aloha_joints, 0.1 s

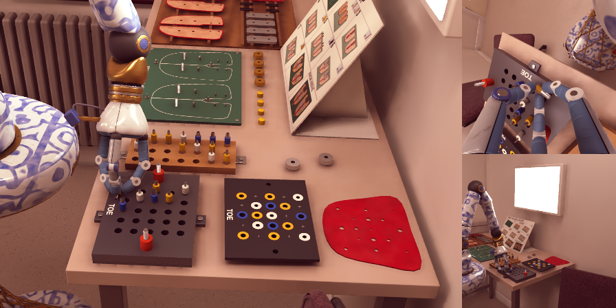R joints -20 19 -8 141 -44 39 -33, 330 -67 40, -5 -50 -86, 9 86 -51, 13, tips 0 -14 147, 13 7 147, -12 8 147. Torso joints 532. Base. Camera 513 -882 702, 1 81 -58, 100 1 4
[-0.343, 0.335, -0.148, 2.459, -0.774, 0.680, -0.577, 0.09, 0.000, -0.014, 0.147, 0.013, 0.007, 0.147, -0.012, 0.008, 0.147, 0.532, 0.000, 0.000, 0.000]

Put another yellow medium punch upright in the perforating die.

[-0.348, 0.339, -0.141, 2.449, -0.752, 0.692, -0.570, 0.10, 0.000, -0.015, 0.146, 0.013, 0.009, 0.147, -0.013, 0.010, 0.148, 0.531, 0.000, 0.000, 0.000]
